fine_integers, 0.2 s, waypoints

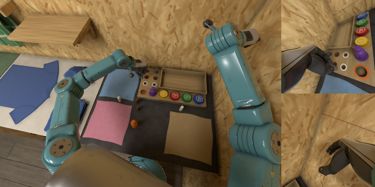R 715 -92 402, 49 -1 -87, 59 -73 34, 58, tips 15 10 124, 21 83 126, 4 83 126. L 603 288 125, 0 -1 -100, -92 40 0, 10, tips 15 -34 125, 21 -59 125, 4 -59 125. Base. Camera 189 11 781, 38 28 -88, 50 -86 -6
71481,-9157,40250,26658,10462,6856,5755,1498,1035,12441,2099,8276,12555,446,8304,12559,60319,28839,12536,17160,-26211,68,1030,1535,-3359,12452,2131,-5878,12548,429,-5901,12470,0,0,0

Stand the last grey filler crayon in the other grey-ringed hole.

71473,-9161,40263,26660,10466,6858,5802,1506,1044,12443,2095,8295,12556,450,8304,12558,64793,29307,12437,18714,-25327,251,0,1706,-4463,12146,2058,-5092,12271,447,-5620,12347,-20,16,0
